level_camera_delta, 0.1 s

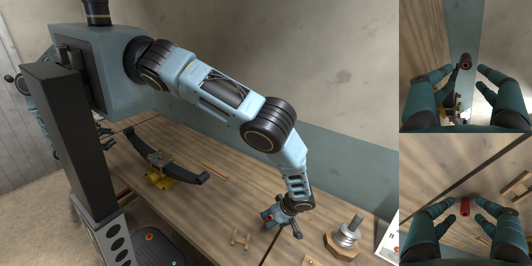R 290 674 474, -7 96 29, -97 0 -23, 35, tips 19 -26 131, 19 26 131, -19 26 131, -19 -26 131. L -442 570 876, 77 1 64, 1 -100 1, 40, tips 19 28 131, 19 -29 131, -19 -28 131, -19 28 131. Base. Camera 740, 1 52 85, 100 -2 0

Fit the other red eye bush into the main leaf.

R500500500500500500499i500500500m500500500r500500500 L496500501500499500501t500500500i500499500m500501500r500500500 B500500500
